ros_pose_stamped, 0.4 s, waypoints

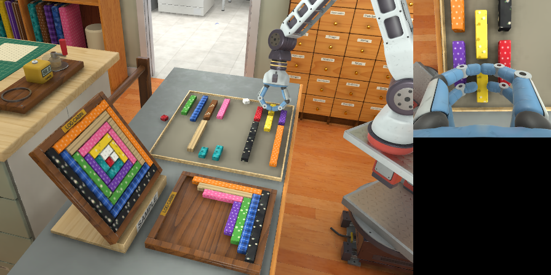R 616 -303 22, 27 27 -92, 71 -70 0, 0, tips 18 -8 131, 18 4 131, -18 16 131, -18 -16 131. Base. Camera 1444 629 758, -42 -70 -58, -87 50 2
pose: {position: {x: 0.6162, y: -0.3033, z: 0.0225}, orientation: {x: -0.905, y: -0.377, z: -0.180, w: 0.076}}
gripper: {position: 0.0000}
thumb: {thumb_x: 0.0184, thumb_y: -0.0082, thumb_z: 0.1307}
index: {index_x: 0.0184, index_y: 0.0045, index_z: 0.1308}
middle: {middle_x: -0.0184, middle_y: 0.0156, middle_z: 0.1308}
ring: {ring_x: -0.0184, ring_y: -0.0163, ring_z: 0.1307}
base: {forward: 0.0000, left: 0.0000, turn_left: 0.000}

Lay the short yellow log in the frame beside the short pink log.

pose: {position: {x: 0.6292, y: -0.2949, z: 0.0500}, orientation: {x: -0.915, y: -0.354, z: -0.182, w: 0.071}}
thumb: {thumb_x: 0.0184, thumb_y: -0.0068, thumb_z: 0.1296}
index: {index_x: 0.0184, index_y: -0.0004, index_z: 0.1286}
middle: {middle_x: -0.0184, middle_y: 0.0107, middle_z: 0.1286}
ring: {ring_x: -0.0184, ring_y: -0.0123, ring_z: 0.1286}
